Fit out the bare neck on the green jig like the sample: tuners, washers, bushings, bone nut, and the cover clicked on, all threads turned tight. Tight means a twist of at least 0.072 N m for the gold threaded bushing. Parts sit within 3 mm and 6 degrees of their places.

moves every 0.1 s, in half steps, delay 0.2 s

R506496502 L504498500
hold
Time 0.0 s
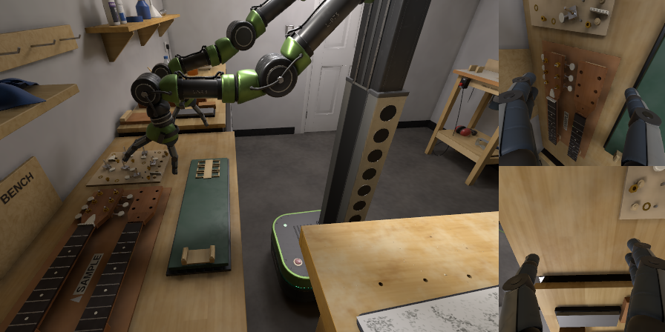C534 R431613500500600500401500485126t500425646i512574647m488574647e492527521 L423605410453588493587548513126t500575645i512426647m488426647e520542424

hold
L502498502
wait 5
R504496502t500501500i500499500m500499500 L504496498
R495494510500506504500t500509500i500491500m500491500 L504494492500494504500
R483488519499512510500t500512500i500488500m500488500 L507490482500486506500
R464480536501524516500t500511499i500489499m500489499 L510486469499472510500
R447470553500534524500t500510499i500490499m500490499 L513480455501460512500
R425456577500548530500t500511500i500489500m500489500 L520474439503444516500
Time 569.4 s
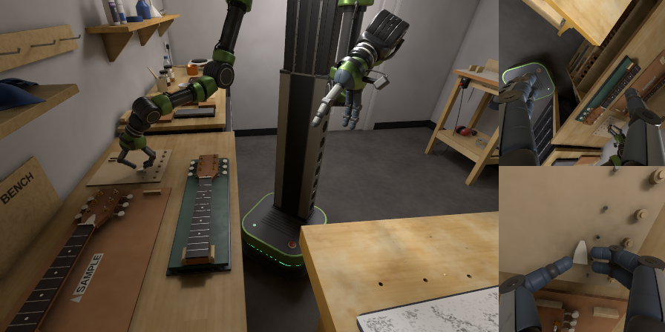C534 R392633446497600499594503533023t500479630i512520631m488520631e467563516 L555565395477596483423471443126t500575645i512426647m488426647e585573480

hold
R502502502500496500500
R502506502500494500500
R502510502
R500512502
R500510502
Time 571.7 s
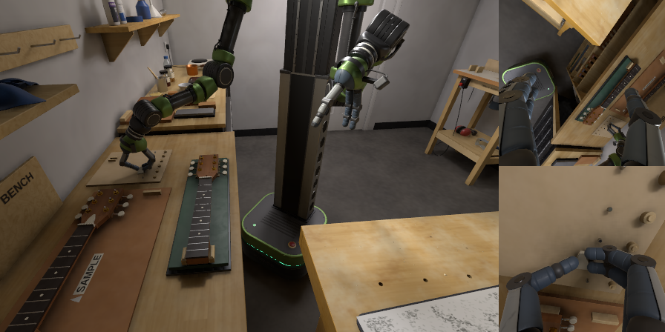C534 R392636446497600499593503536009t500487629i512512630m488514631e467563515 L555565395477596483423471443126t500575645i512426647m488426647e585573480

hold
R502478502
R502454500
R504416500
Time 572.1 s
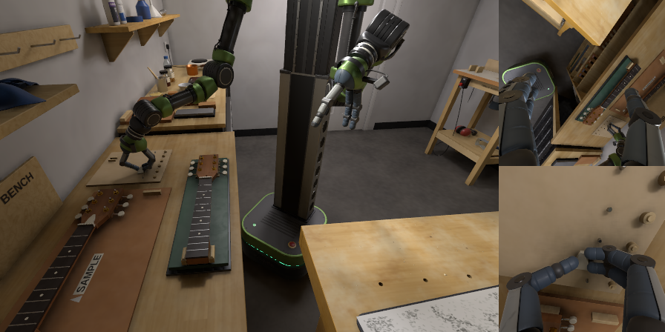C534 R392636446498600499593503536009t500487629i512512630m488514631e467563516 L555565395477596483423471443126t500575645i512426647m488426647e585573480

R514392497
R549404487
R590434476
R620468466502502500500
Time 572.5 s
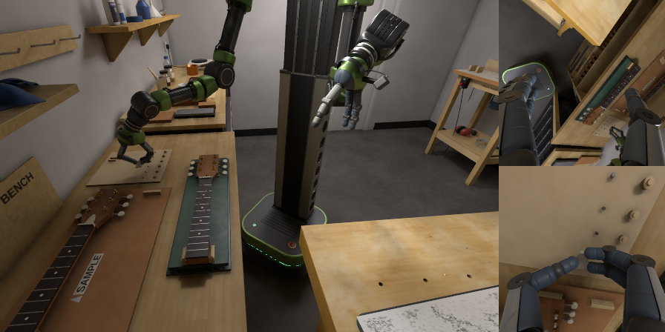C534 R392626445497600499593503536008t500487629i512512630m488514631e468564517 L555565395477596483423471443126t500575645i512426647m488426647e585573480

R637484461
R641492459500504500500
R643496459500504500500
R641496461
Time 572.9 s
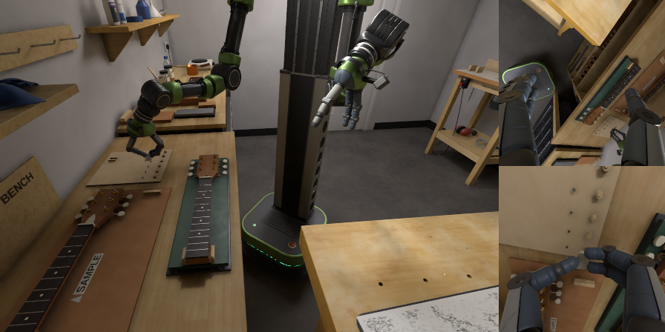C534 R408618440497600499593503535008t500487629i512512630m488514631e475567518 L555565395477596483423471443126t500575645i512426647m488426647e585573480

R641498461
R641496459500504498500
R641498459
R641500459500504498500
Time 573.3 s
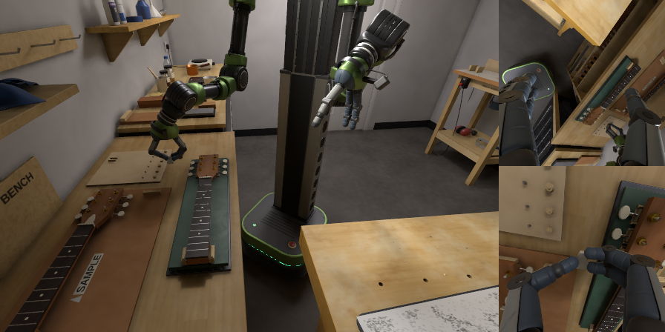C534 R433617433497600499594504534008t500487629i512512630m488514631e485568519 L555565395477596483423471443126t500575645i512426647m488426647e585573480

R635504462
R604522472500502500500
R567538484
R533542492i500498499m500495497
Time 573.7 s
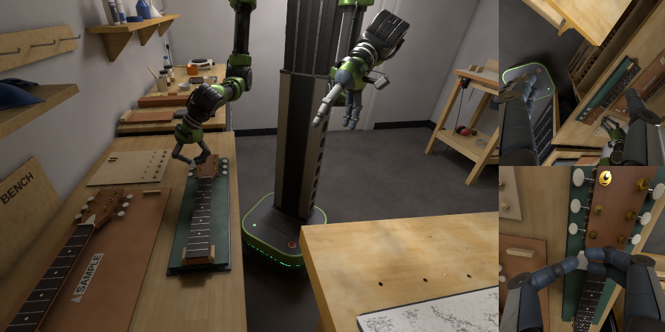C534 R455618426497600499595503532008t500487629i512512630m488514631e490568517 L555565395477596483423471443126t500575645i512426647m488426647e585573480

R514534497
R504520500
R500510502
hold
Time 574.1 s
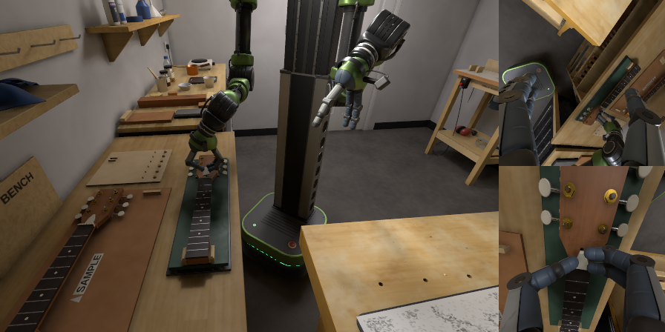C534 R461623424497600500595503531008t500487629i512511630m488513630e491568516 L555565395477596483423471443126t500575645i512426647m488426647e585573480

R500502502
hold
R500500502
hold
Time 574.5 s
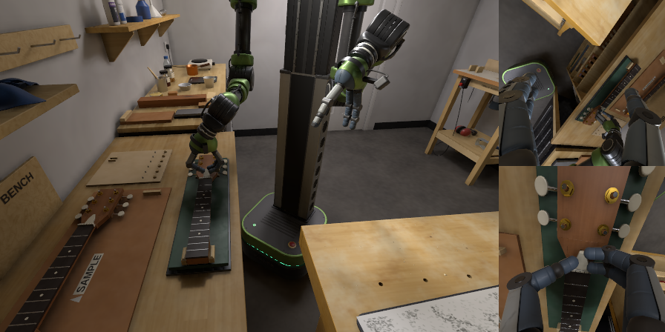C534 R461625424497600499595503531008t500487629i512511630m488513630e491568516 L555565395477596483423471443126t500575645i512426647m488426647e585573480

hold
R498498506488504501500
R497498510478508503500
R497500514470510504500
R497502516468510504500
R497504514474508504500
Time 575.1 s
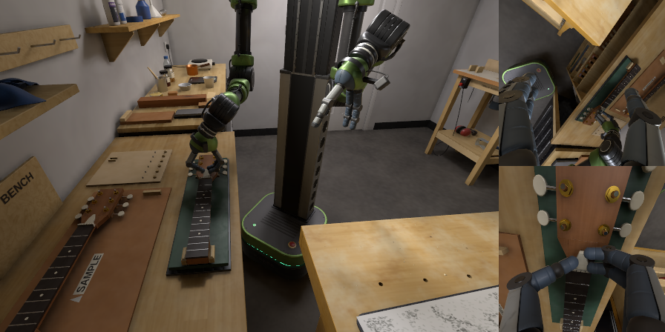C534 R461625424496600493596506529008t500487629i512511630m488513630e491569518 L555566395477596483423471443126t500575645i512426647m488426647e585573480

R497506510480506503500
R498504506488504501500
R500504504
hold
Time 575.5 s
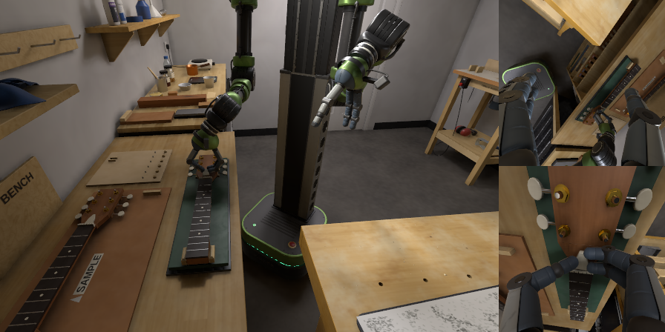C534 R460625426493598479597512523008t500487629i512511630m488513630e493571527 L555565395477596483423471443126t500575645i512426647m488426647e585573480

hold
hold
hold
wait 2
R498500504
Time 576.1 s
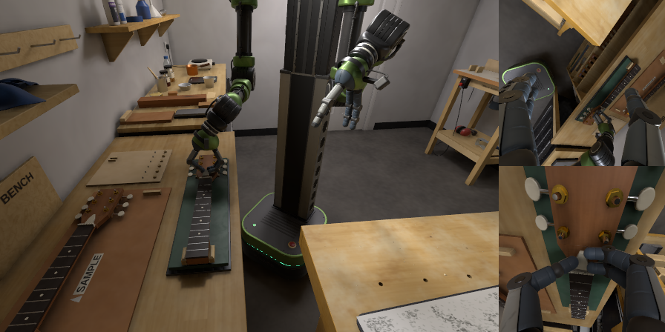C534 R460626426493597478597512523008t500487629i512511630m488513630e493571528 L555565395477596483423471443126t500575645i512426647m488426647e585573480

hold
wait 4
R502500502
R502502500
R502504500
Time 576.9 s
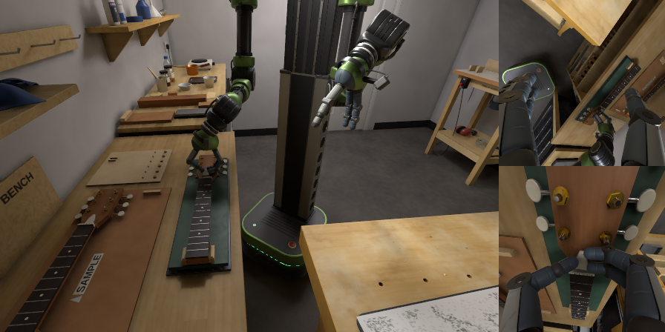C534 R460626426493597478597512523008t500487629i512511630m488513630e493571528 L555565395477596483423471443126t500575645i512426647m488426647e585573480

R500506502
R500506502
R500506502
hold
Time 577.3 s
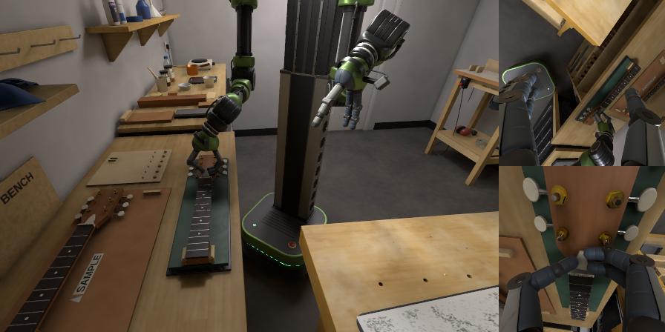C534 R460627426493597478597512523008t500487629i512511630m488513630e493571528 L555565395477596483423471443126t500575645i512426647m488426647e585573480

R500500502
hold
hold
hold
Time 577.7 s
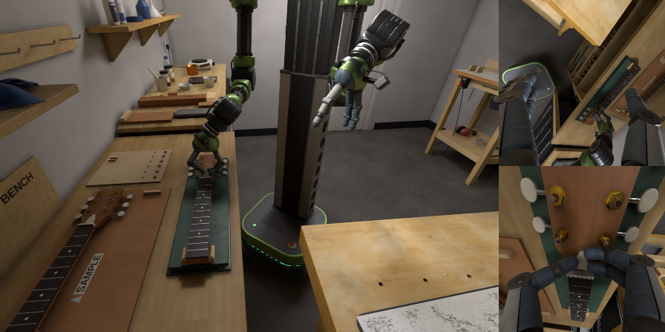C534 R460627426493597478597512523008t500487629i512511630m488514630e493571528 L555565395477596483423471443126t500575645i512426647m488426647e585573480

R500498502510500497500
R500498500518500493500
R498500500527500492500
R498500500529500492500
R498500500522500493500
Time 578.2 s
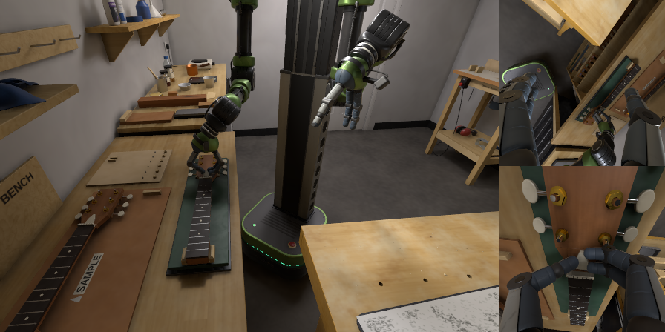C534 R460627426496599485597508523008t500487629i512511630m488514630e492570524 L555565395477596483423471443126t500575645i512426647m488426647e585573480

Rt500504498i500499499m500496498
R500500502
hold
hold
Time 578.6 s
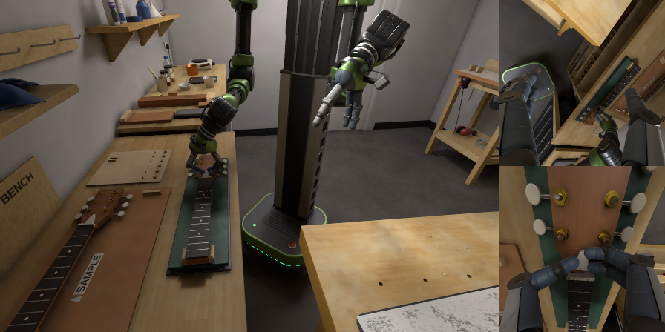C534 R460627426498600494597503524008t500488629i512512631m488514630e491569519 L555565395476596483423471443126t500575645i512426647m488426647e585573480

hold
R500506502
R500512502
R500516502
R500520502t500502499i500497498m500495499
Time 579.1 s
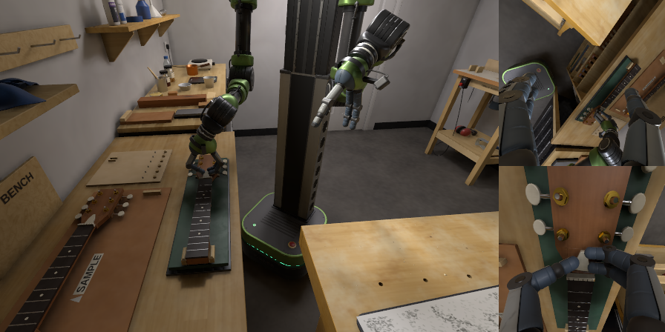C534 R460628426498600495597503524008t500488628i512512631m488515630e491569519 L555565395476596483423471443126t500575645i512426647m488426647e585573480

R500520502
R500520502
R500522500
R500524500
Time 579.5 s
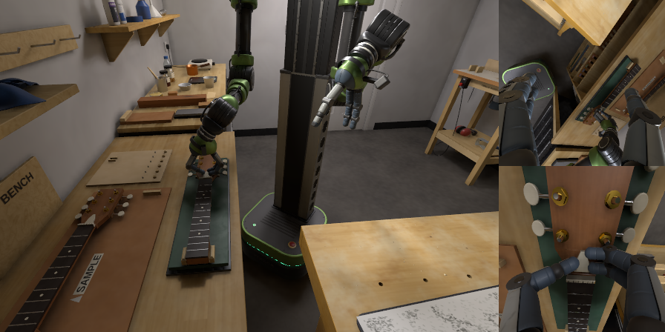C534 R460629426498600494597503524009t500488627i512512630m488515629e491569518 L555565395476596483423471443126t500575645i512426647m488426647e585573480

hold
hold
hold
R500514500
R500506502i500498499m500496500
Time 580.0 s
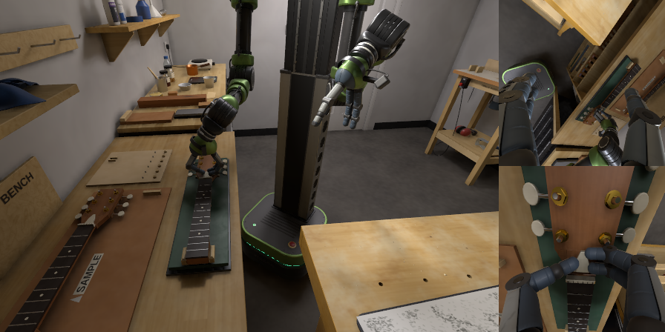C534 R460629426498600494597503524009t500488627i512512630m488515629e491569518 L555565395476596483423471443126t500575645i512426647m488426647e585573480

Rt500501500i500499500m500499500
R500506500t500499500i500501500m500501500
Rt500497500i500502500m500502500
Rt500496500i500504500m500503500
Rt500495501i500505501m500505501
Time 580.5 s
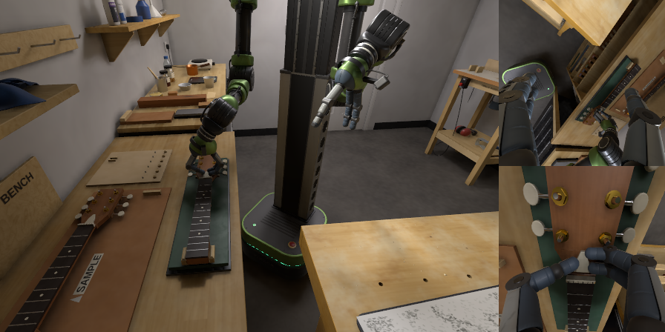C534 R460629426499600495597503524009t500488626i512513630m488515629e491569519 L555565395477596483423471443126t500575645i512426647m488426647e585573480

Rt500496501i500506502
Rt500496501i500506502
R502498504i500506502m500502500
R502484502m500502500
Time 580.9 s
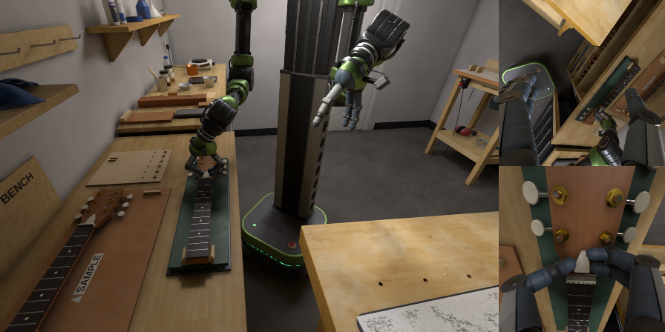C534 R460629426499600495597503524016t500483627i512515628m488519629e491569518 L555565395477596483423471443126t500575645i512426647m488426647e585573480

R502464498t500494501i500510502m500505500
R501434480500500500500t500486502i500518502m500513503
R503412460t500479514i500521513m500520515
R506400440i500515512m500516513
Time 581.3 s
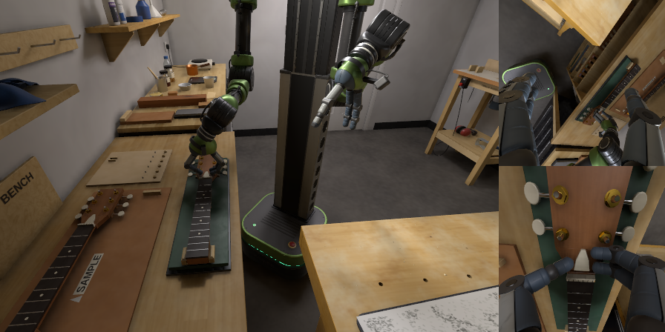C534 R460626425499600495597503524028t500478628i512523630m488523629e491568518 L555565395477596483423471443126t500575645i512426647m488426647e585573480

R506402432t500490509
R506418440
R505440454
R504460472
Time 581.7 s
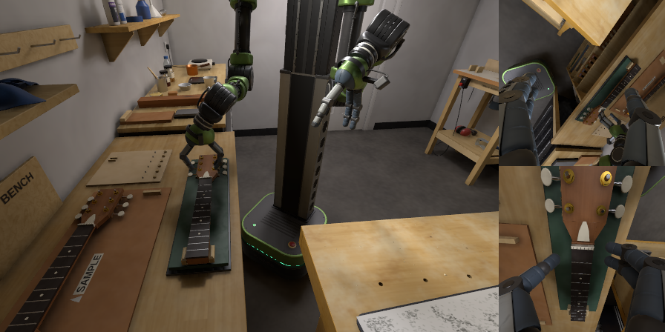C534 R461611416499600495597502524066t500459641i512542642m488541643e490564507 L555565395477596483423471443126t500575645i512426647m488426647e585573480

R501476484
R501484492
hold
hold
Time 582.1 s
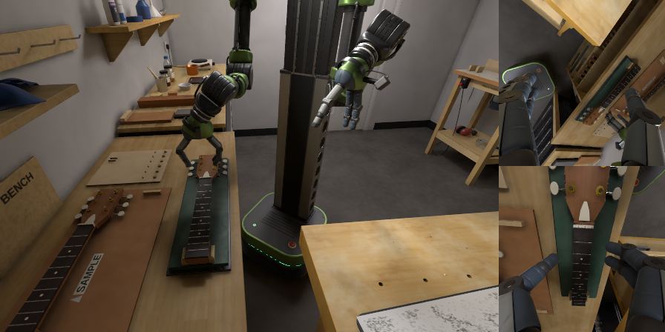C534 R462605411499600495597502524066t500458641i512541643m488541643e490562503 L555565395476596483423471443126t500575645i512426647m488426647e585573480

hold
R500498502
hold
hold
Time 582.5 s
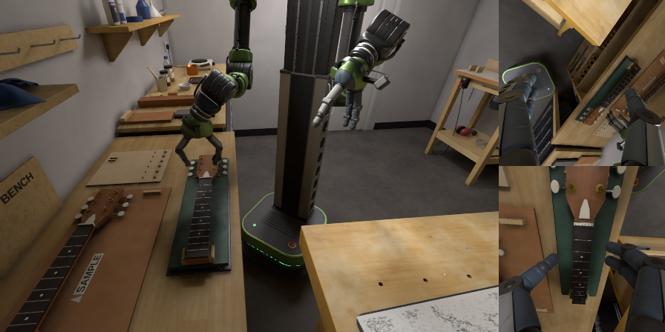C534 R462604411499600495597502524066t500458641i512541643m488541643e490562503 L555565395477596483423471443126t500575645i512426647m488426647e585573480

hold
hold
hold
hold
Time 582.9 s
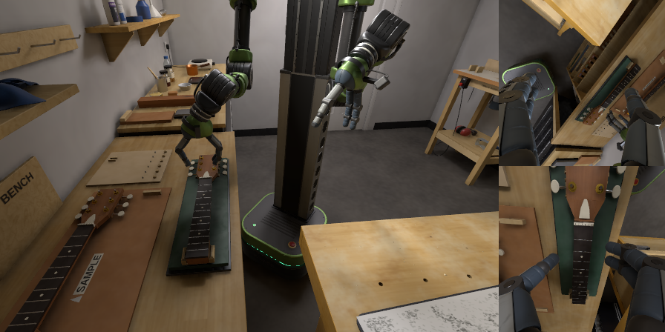C534 R462604411499600495597502524066t500458641i512541643m488541643e490562503 L555565395477596483423471443126t500575645i512426647m488426647e585573480

hold
hold
hold
hold
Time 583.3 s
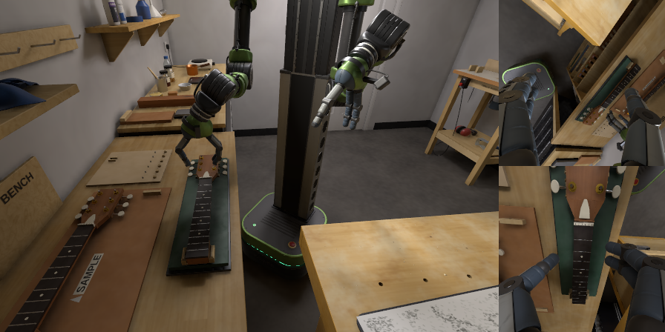C534 R462604411499600495597502524066t500458641i512541643m488541643e490562503 L555565395477596483423471443126t500575645i512426647m488426647e585573480

done
